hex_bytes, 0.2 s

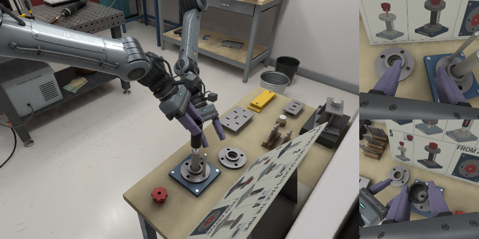R 42 460 519, 60 78 -16, -25 -1 -97, 33. L 109 601 600, 38 63 -68, -87 0 -49, 62. Base. Camera 689, -1 64 77, 100 1 0

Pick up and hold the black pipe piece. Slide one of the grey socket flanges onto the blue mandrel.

7C27F784C800800800FF986769D8FB7DE83B81556A800800800
